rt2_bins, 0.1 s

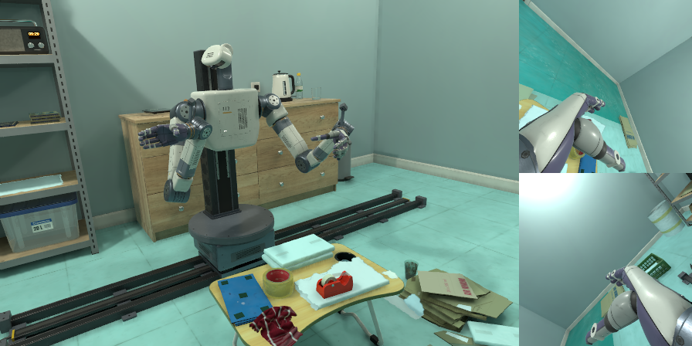R 428 -431 814, 87 -50 -2, -50 -87 0, 96, tips 15 -12 123, 21 106 124, 4 106 125, -13 107 122, -28 104 102. L 623 106 735, 1 -100 -8, -98 -3 18, 96, tips 15 12 123, 21 -106 124, 4 -106 125, -13 -107 122, -28 -104 102. Base. Camera 1568 -719 978, -83 48 -27, 51 86 -5

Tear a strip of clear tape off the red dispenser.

0 128 128 120 128 128 128 0 128 128 128 128 128 128 128 128 128 128 128 128 128 128 128 128 128 120 128 128 128 0 128 128 128 128 128 128 128 128 128 128 128 128 128 128 128 128 128 128
